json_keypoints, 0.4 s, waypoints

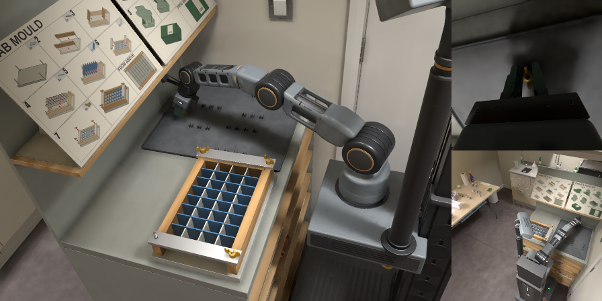R 750 -161 25, 41 1 -91, 3 -100 0, 21. Base. Camera 18 934 968, 34 -66 -67, -92 -37 -10
{"arm": {"points": [701.1, -162.5, 134.8, 749.4, -140.6, 25.2, 750.8, -181.5, 25.3]}, "base": [0.0, 0.0, 0.000]}

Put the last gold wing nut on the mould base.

{"arm": {"points": [700.0, -159.3, 139.9, 748.2, -147.4, 30.2, 749.1, -167.4, 30.2]}}
